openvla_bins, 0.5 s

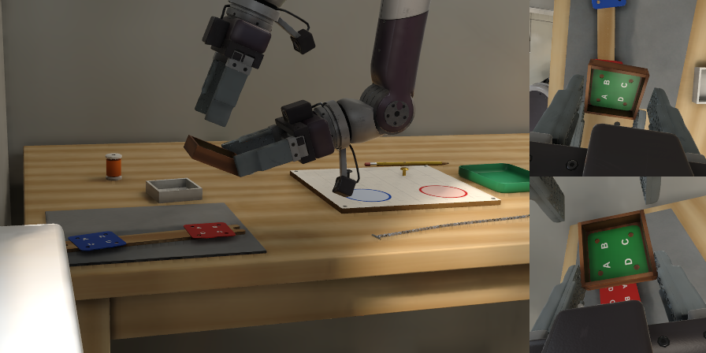R -36 -26 1067, -93 32 -17, -25 -23 94, 71. L -69 -88 1042, -39 91 13, -25 -24 94, 66. Camera 335, 3 -97 -24

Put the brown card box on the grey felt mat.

115 131 133 129 132 119 165 126 123 109 128 128 128 193
